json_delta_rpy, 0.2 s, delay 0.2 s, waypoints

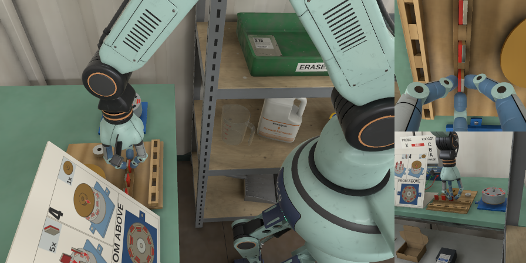R 445 -68 35, -1 0 -100, 87 -49 -1, 13, tips 0 -11 147, 11 7 148, -17 10 147. Base. Camera 336 367 584, -8 -69 -72, -100 8 4

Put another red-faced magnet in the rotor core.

{"arm": {"position": {"x": 0.6, "y": -0.4, "z": -1.0}, "grip": 0.00, "thumb": {"thumb_x": 0.0, "thumb_y": 6.3, "thumb_z": -3.6}, "index": {"index_x": -12.1, "index_y": -11.8, "index_z": -8.5}, "middle": {"middle_x": 0.6, "middle_y": -0.3, "middle_z": 0.6}}, "base": {"forward": -0.5, "left": -0.1, "turn_left": 0.0}}
